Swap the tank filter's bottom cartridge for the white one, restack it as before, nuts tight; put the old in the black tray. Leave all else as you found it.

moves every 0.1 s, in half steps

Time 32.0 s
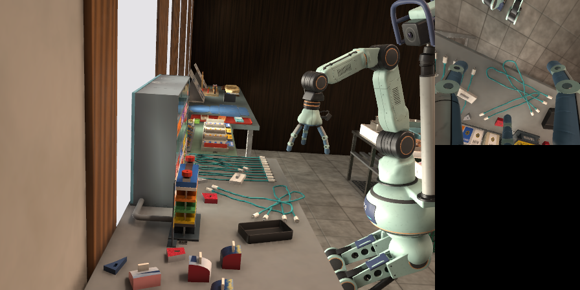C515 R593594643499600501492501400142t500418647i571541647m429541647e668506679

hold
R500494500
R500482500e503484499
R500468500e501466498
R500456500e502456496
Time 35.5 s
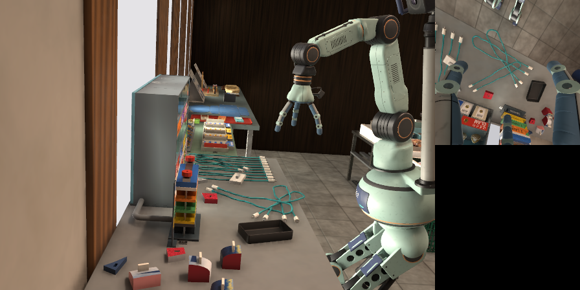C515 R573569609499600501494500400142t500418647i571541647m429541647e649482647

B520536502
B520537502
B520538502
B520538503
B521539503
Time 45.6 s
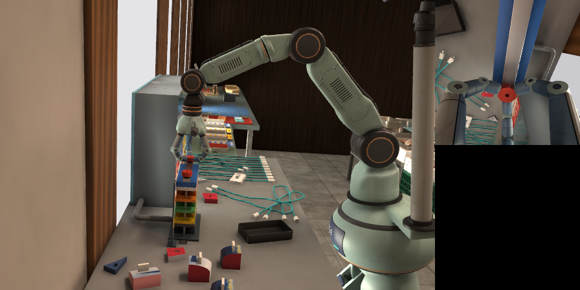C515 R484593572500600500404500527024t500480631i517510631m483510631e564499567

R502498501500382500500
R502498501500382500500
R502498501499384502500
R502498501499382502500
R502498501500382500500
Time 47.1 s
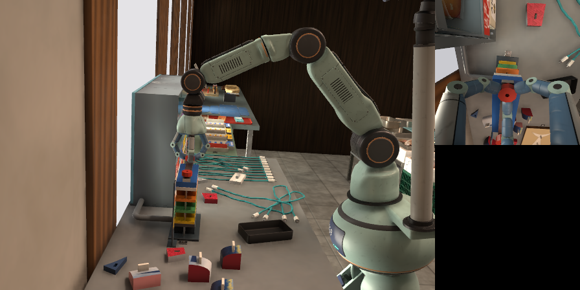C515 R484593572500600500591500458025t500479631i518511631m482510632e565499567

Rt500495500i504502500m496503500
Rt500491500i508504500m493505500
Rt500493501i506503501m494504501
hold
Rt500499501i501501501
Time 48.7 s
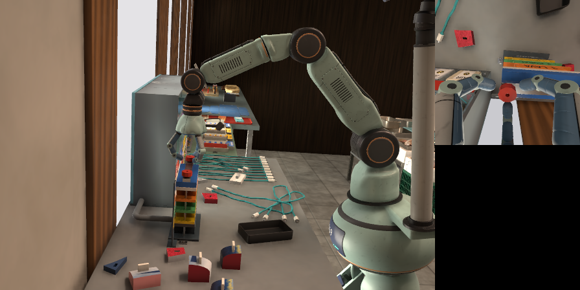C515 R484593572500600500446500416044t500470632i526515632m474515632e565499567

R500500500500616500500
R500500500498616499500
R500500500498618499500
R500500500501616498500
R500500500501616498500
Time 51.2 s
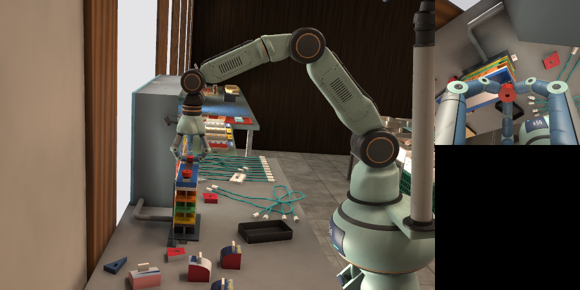C515 R484593572500600500578500562024t500480632i517510631m483510631e564499567

R501498498499386502500
R500498500499382502500
R500498500499382502500
R500498500501384503500
R500498500501384503500
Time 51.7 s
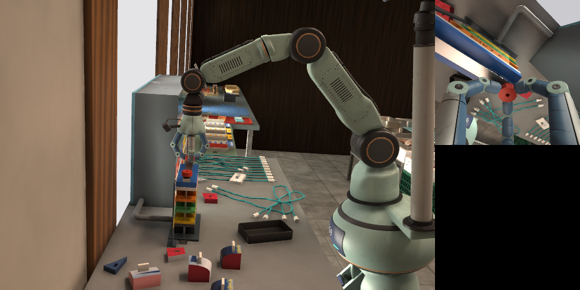C515 R484593572500600500481500598024t500480632i517510631m483510632e565499567

R500498500500382500500
R500500500500382500500
R500500500499384502500
R500500500499382502500
R500500500500382500500
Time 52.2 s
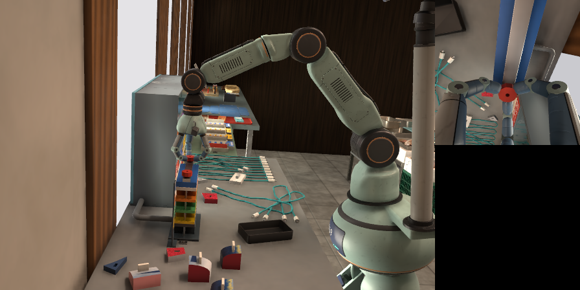C515 R484593572500600500403500526024t500480632i517510632m483510632e565499567

R501500498500384500500
R501498498500384500500
R500500500497382501500
R500500500497382501500
R500500500500384500500
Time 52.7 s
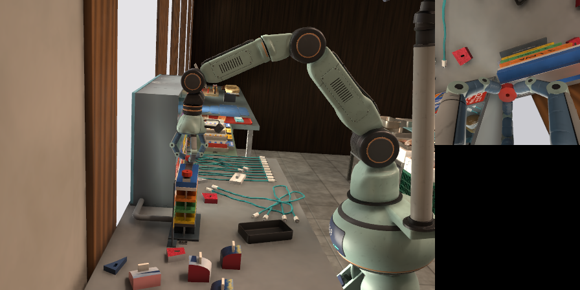C515 R484593572500600500434500425024t500480632i517510632m483510632e565499567

R501500498500384500500i487491490m513491490
R501500498499382502500
R500500500499382502500
R500500500500384500500
R500498500500382500500
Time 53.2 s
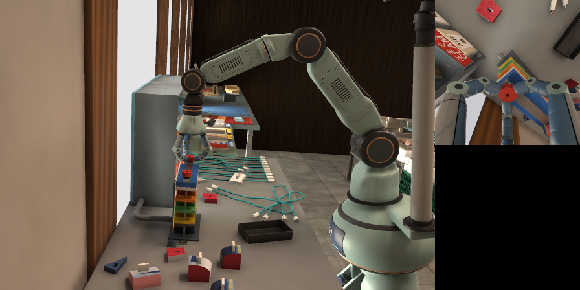C515 R484593572500600500537500407024t500480632i517510632m483510632e565499567

R500500500499382502500
R501500498499390502500t500508496i490493493m510493493
R501500498500432500500t500503499i496497498m504497498
Rt500499500i501501500m499501500
R500500500500496500500t500497500i503502500m497502500
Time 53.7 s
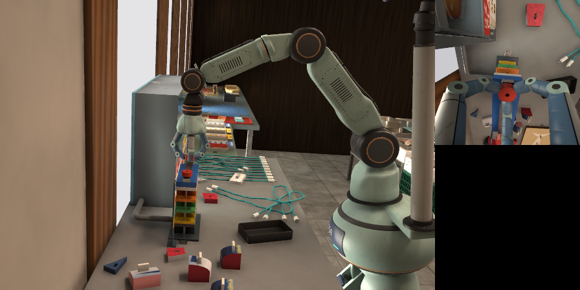C515 R484593572500600500590500457025t500479632i518510632m482510632e565499567

Rt500495500i504503500m496503500
Rt500491501i508505500m492505500
Rt500493500i507504500
Rt500496500i505502501m496502501
hold
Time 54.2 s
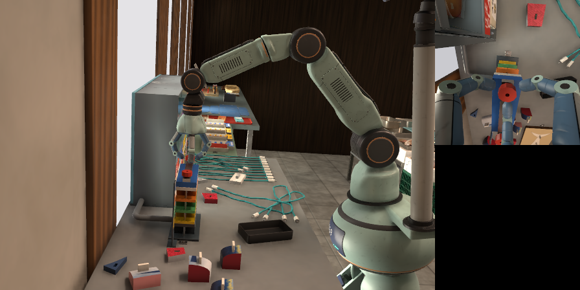C515 R484593572500600500591500458044t500470632i526515632m474515632e565499567

hold
R500500500500550500500
R500500500500600500500
R500500500501616498500
R500500500501616498500
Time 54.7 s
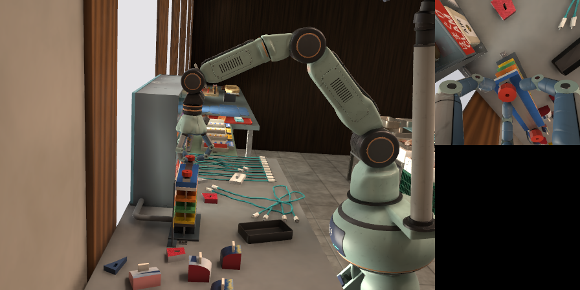C515 R484593572500600500542500409044t500470632i526515633m474515633e565499567

R500500500501616498500
R500498500500618500500
R500500500500618500500
R500500500501618498500
R500500500501616498500
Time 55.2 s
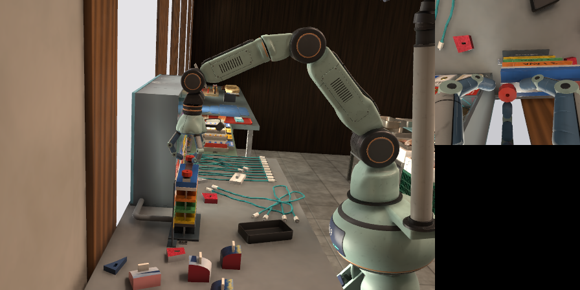C515 R484593572500600500438500422044t500470632i526515633m474515633e565499567

R500500500500616500500
R500500500500618500500
R500500500500618500500
R500500500500618500500
R500500500498616499500
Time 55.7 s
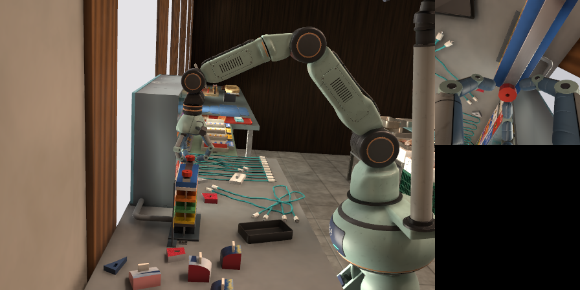C515 R484593572500600500402500521044t500470632i526515633m474515633e565499567

R500500500499616497500
R500500500501618498500
R500500500500616500500
R500500500500616500500
R500500500501616498500
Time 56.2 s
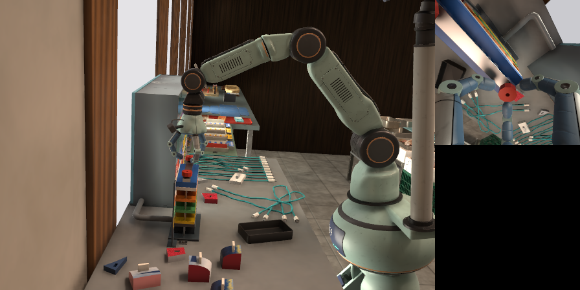C515 R484593572500600500476500597044t500470632i526515633m474515633e565499567

R500500500501616498500
R500500500500616500500
R500500500500616500500
R500500500501618498500
R500500500501610498500t500504500i495497500m506497500
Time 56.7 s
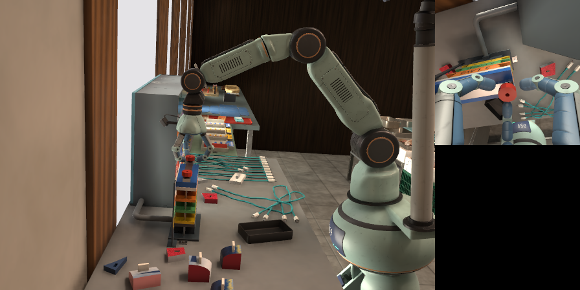C515 R484593572500600500575500566044t500470632i526515633m474515633e565499567

R500500500500568500500t500510500i489494500m511494500
Rt500513500m511494500
Rt500511500m505497499
Rt500498500i499499499
Rt500500497i493496495m508496495
Rt500504495i487493491m513492491
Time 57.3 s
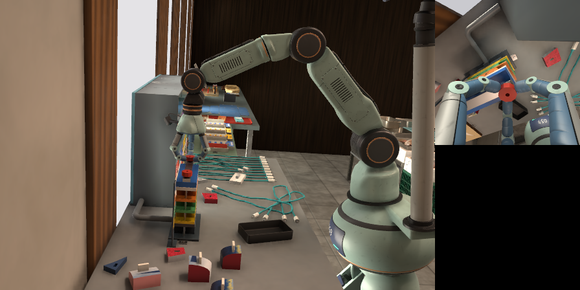C515 R484593572500600500587500550026t500478632i518510633m482510633e565499567

Ri488494492
R498498499500492500500m512494493
R498498499500452500500t500506496i488494492m513494491
R498498499500408500500t500507496i486493491m515493490
R498498499499386502500t500508495i485492489m516493488
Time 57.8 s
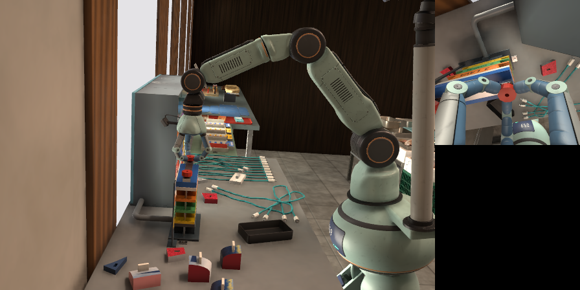C515 R484593572500600500564500577024t500479631i517510632m483509632e564499567

R499498497499382502500m516493489
R499498497499384502500
R499498497499384502500
R501498498499382502500
R501498498500384500500
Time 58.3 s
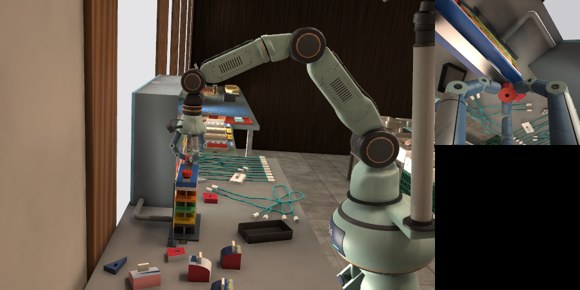C515 R484593572500600500460500592023t500480631i517510632m483509632e565499567

R501496498500382500500
R501496498499382502500
R501498498499382502500
R501498498499384502500
R501496498499384502500
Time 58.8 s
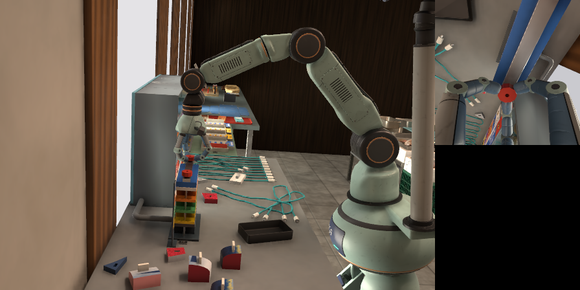C515 R484593572500600500400500505023t500480631i517510632m483509632e564499567

R501496498499382502500
R501498498499382502500
R501498498499384502500
R502498501500384500500
R502498501500382500500
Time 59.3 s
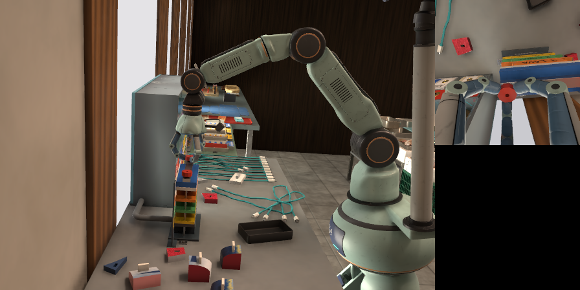C515 R484593572500600500452500413023t500480631i517510632m483509632e564499567

R500496500499382502500
R500496500499384502500
R500498500499384502500
R500498500499382502500
R500496500499384502500
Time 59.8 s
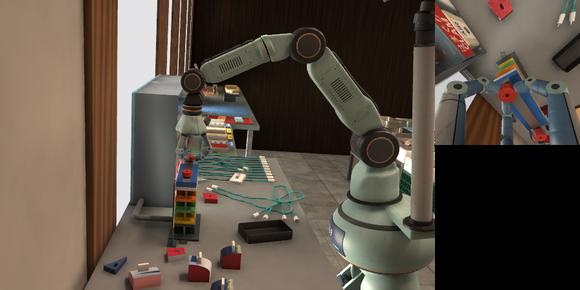C515 R484593572500600500557500418023t500480631i517509632m483509632e565499567

R500496500500390500500t500505497i488493492m513495492
R500498500500432500500t500502499i496498498m505498498
Rt500499500i501500500m499500500
R499498502500496500500t500497500i502502500m497501500
Rt500495500i504502500m496502500
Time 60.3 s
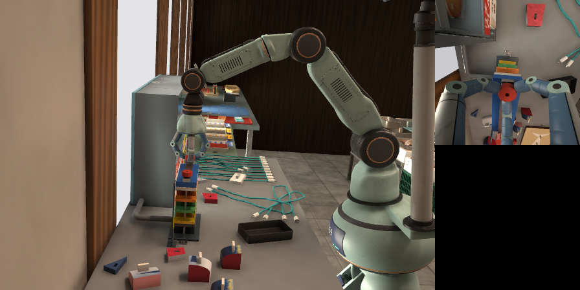C515 R484592572500600500591500458027t500478631i519510633m481510633e565499567

R500500500t500490501i508505499m492506499
Rt500494501i507504500
Ri504503500m495504500
Rt500500501
hold
hold
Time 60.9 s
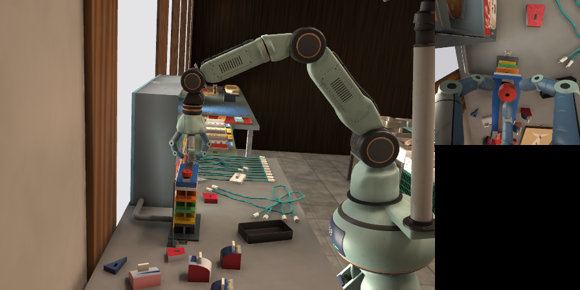C515 R484592572500600500591500458044t500470633i526515632m474515632e565499567

R500500500500550500500
R500500500500600500500
R500500500500614500500
R500500500501616498500
R500500500501618498500
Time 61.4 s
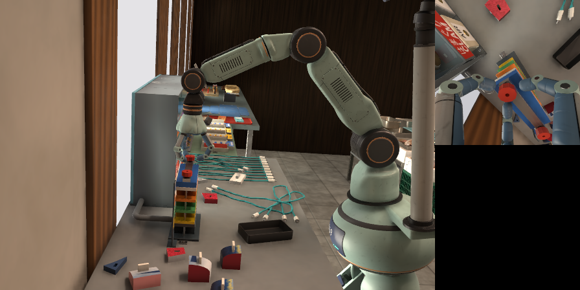C515 R484592572500600500532500405044t500470633i526515632m474515632e565499567

R500500500500616500500
R500500500500616500500
R500500500501618498500
R500500500499616497500
R500500500500616500500
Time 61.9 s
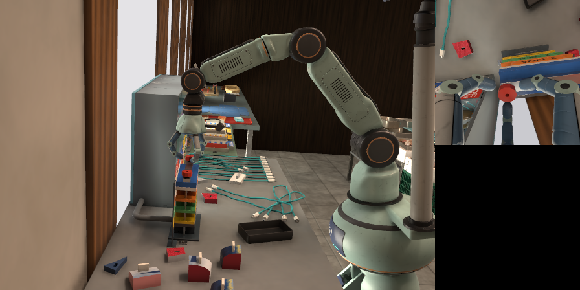C515 R484592572500600500429500429044t500470633i526515632m474515632e565499567

R500500500500616500500
R500500500500616500500
R500500500501616498500
R500500500501618498500
R500500500500618500500
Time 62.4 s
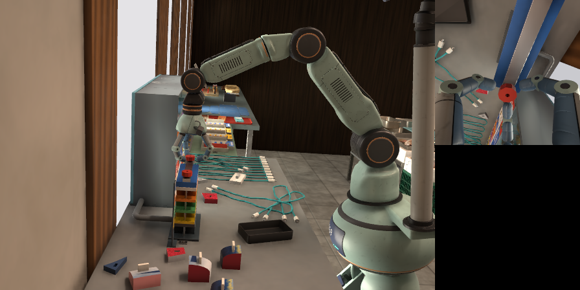C515 R484592572500600500405500532044t500470633i526515632m474515632e565499567

R500500500500616500500
R500500500500616500500
R500500500500616500500
R500500500500616500500
R500500500501618498500
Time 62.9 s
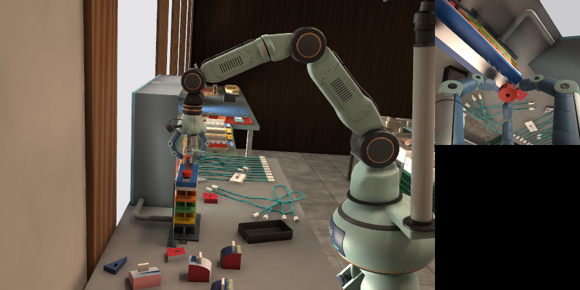C515 R484592572500600500486500599044t500470633i526515632m474515632e565499567

R500500500501618498500
R500500500500616500500
R500500500500616500500
R500498500500608500500t500507500i495497500m505497500
R500500500500568500500t500513500i490494500m510494500
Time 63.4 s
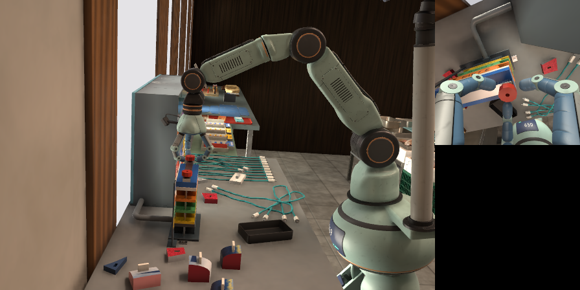C515 R484592572500600500581500558042t500472633i525514632m474515632e565499567

R500500500500522500500t500512500i490494500m510494500
Rt500503500i496498500m505497500
Rt500499497i498499497m502499497
R502500501500500500500t500504494i492495492m508496493
Rt500509493i486492489m513493490
